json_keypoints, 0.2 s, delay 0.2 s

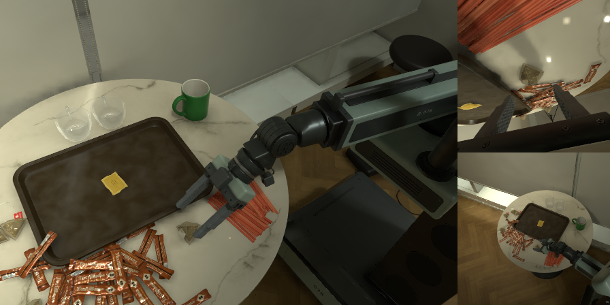R 194 705 59, 9 75 -65, -99 12 0, 72. Camera -171 959 794, 48 -45 -75, -61 -79 8
{"arm": {"points": [183.0, 614.9, 137.3, 239.9, 699.3, 58.9, 148.5, 710.5, 58.7]}}

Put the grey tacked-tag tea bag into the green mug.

{"arm": {"points": [184.3, 622.9, 127.9, 240.1, 699.4, 41.0, 148.6, 710.7, 41.1]}}
